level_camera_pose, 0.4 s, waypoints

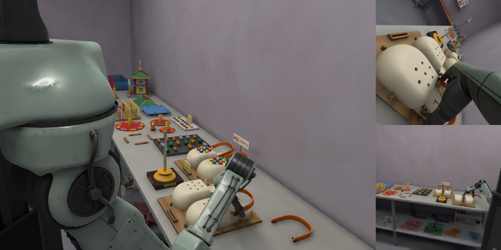R 177 599 897, 35 92 19, -44 -2 90, 81, tips 19 -13 147, 19 123 149, 8 52 88, -14 49 78. Base. Camera 667, 1 33 95, 100 -4 0
R544650474535592519456498590081t500500500i500500500m500500500r500500500 B500500500

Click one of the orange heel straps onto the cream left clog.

R545642474535592518457499590083t500499500i500503499r500499502
